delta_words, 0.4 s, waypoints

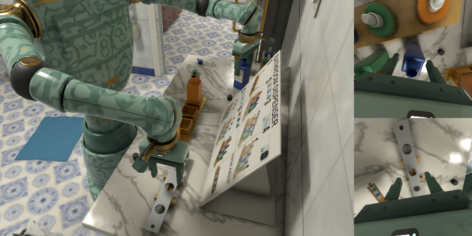R -51 561 409, 0 100 -1, -95 0 32, 60. L 242 548 907, 1 100 0, -71 1 -70, 72. Base. Camera 638, -3 66 75, 100 4 0

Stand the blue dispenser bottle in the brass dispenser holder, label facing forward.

R right 0 L up 1 close 40 B500500500
